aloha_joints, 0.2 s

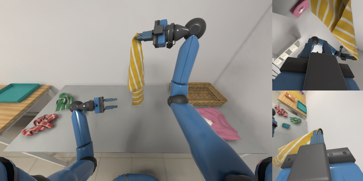R joints 1 69 101 67 -96 -66, 612 -19 1498, 38 91 -18, 58 -8 81, 2. L joints 20 14 116 91 -99 81, 495 134 1147, 21 -97 -9, 65 7 76, 36. Torso joints 668. Base. Head 0 42. Camera 114 0 1601, 74 0 -67, 0 -100 0
[0.352, 0.251, 2.022, 1.596, -1.733, 1.405, 0.38, 0.013, 1.200, 1.755, 1.161, -1.683, -1.150, 0.02, 0.668, 0.000, 0.000, 0.000, 0.000, 0.734]

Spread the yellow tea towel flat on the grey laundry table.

[0.362, 0.221, 2.082, 1.519, -1.735, 1.277, 0.38, -0.021, 1.198, 1.738, 1.049, -1.668, -1.064, 0.00, 0.668, 0.000, 0.000, 0.000, 0.000, 0.736]
